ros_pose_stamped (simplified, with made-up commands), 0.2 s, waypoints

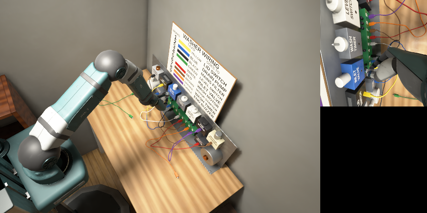R 707 72 183, 87 39 -30, -12 -41 -90, 1, tips 17 35 124, 17 55 125, 6 45 63. Base. Camera 110 -425 1134, 44 40 -80, 73 -68 7
pose: {position: {x: 0.7067, y: 0.0723, z: 0.1835}, orientation: {x: -0.738, y: 0.322, z: -0.400, w: 0.439}}
gripper: {position: 0.0005}
thumb: {thumb_x: 0.0167, thumb_y: 0.0349, thumb_z: 0.1238}
index: {index_x: 0.0169, index_y: 0.0555, index_z: 0.1253}
middle: {middle_x: 0.0064, middle_y: 0.0454, middle_z: 0.0631}
base: {forward: 0.0000, left: 0.0000, turn_left: 0.000}

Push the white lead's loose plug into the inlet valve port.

pose: {position: {x: 0.7109, y: 0.0720, z: 0.1840}, orientation: {x: -0.739, y: 0.337, z: -0.389, w: 0.433}}
gripper: {position: 0.0000}
thumb: {thumb_x: 0.0192, thumb_y: 0.0591, thumb_z: 0.1137}
index: {index_x: 0.0203, index_y: 0.0319, index_z: 0.1142}
middle: {middle_x: 0.0064, middle_y: 0.0452, middle_z: 0.0635}
base: {forward: 0.0003, left: 0.0000, turn_left: -0.001}
